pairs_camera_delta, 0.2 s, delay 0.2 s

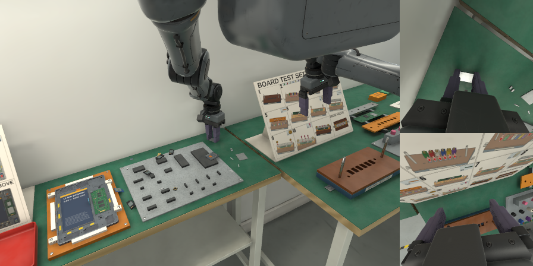R 416 -97 959, 23 79 57, 87 -43 24, 94. L 56 20 1135, 6 87 49, 74 30 -61, 28. Base. Camera 587, -6 -87 -49

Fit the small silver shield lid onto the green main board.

R: position x=+0 y=+0 z=+0 | L: position x=+0 y=-8 z=-5 rotation rx=+0.0 ry=+0.0 rz=-0.1 grip=-5 | base forward=+0 left=+0 turn_left=+0.0
